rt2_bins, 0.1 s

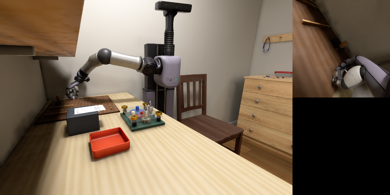R -105 -665 806, 0 0 -100, 30 -95 0, 17, tips 13 23 104, 20 52 105, 5 54 106, -8 33 50. Base. Camera 945 -478 1043, -92 32 -25, 33 95 0

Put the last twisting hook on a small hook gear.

0 128 128 130 128 128 128 249 128 128 128 128 128 128 128 128 128 128 129 127 128 128 128
